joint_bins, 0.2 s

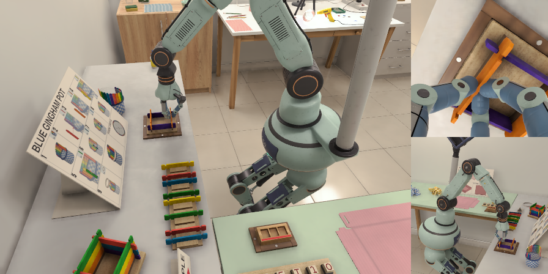R joints 17 20 109 4 41 -19, 417 -134 53, 0 0 -100, 100 -3 0, 0, tips 0 -10 146, 5 5 145, -6 4 146. Torso joints 191. Base. Camera 481 720 674, -18 -73 -66, -97 23 1

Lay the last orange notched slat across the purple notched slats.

128 128 128 128 128 128 10 128 124 128 132 130 129 124 130 128 128 128 128 128
